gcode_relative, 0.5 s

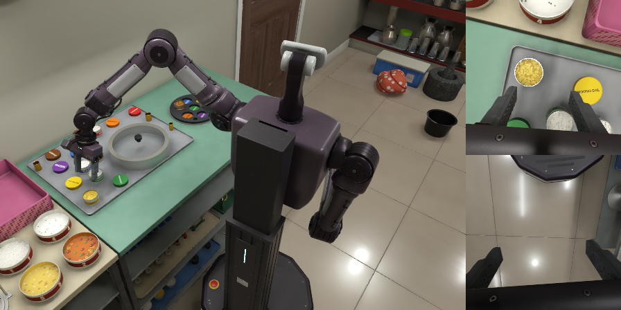R 363 -89 732, 0 0 -100, 0 100 0, 110. L -254 612 919, -29 0 -96, -2 100 0, 68. Base. Camera -797 -281 1851, 65 36 -67, 51 -86 3

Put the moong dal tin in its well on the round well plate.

T1 G91 G1 X-0.1 Y0.3 Z0.1
T2 G91 G1 X-26.8 Y-23.0 Z-35.3 A-0.2 B0.9 C5.9 S68.2
